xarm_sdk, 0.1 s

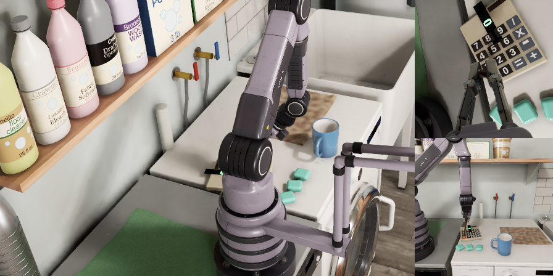R 274 118 139, -13 58 -80, 98 -2 -17, 7. Camera -950 -536 1182, 68 45 -58, 48 -87 -11
arm.set_servo_cartesian([274.2, 118.1, 138.8, -167.7, -34.8, 81.7])
arm.set_gripper_position(64)

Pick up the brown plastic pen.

arm.set_servo_cartesian([273.7, 117.1, 126.5, -167.8, -34.7, 81.7])
arm.set_gripper_position(0)
